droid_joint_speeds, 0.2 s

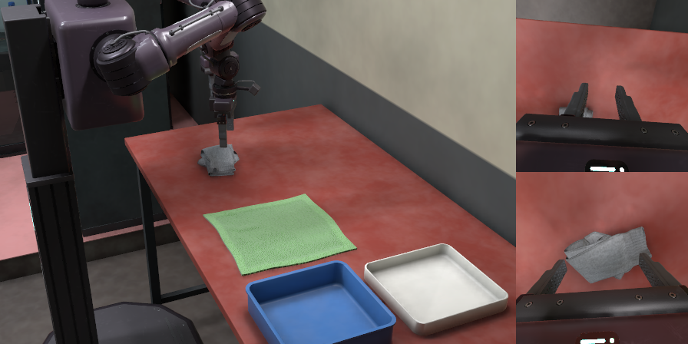R joints 110 -4 -120 97 -57 16 40, 396 64 887, 0 0 -100, -49 -87 0, 110. L joints 115 55 -122 110 -75 9 53, 452 268 937, 0 -1 -100, 100 0 0, 41. Torso joints 720. Base. Camera -182 -1650 1693, 32 83 -46, 93 -37 -2

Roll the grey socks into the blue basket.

[-0.11, -0.07, -0.07, 0.01, 0.07, -0.12, -0.09, 0.00, 0.00, 0.00, 0.00, 0.00, 0.00, 0.00, -0.01, 0.63, -0.001, 0.000, 0.000, 0.00]
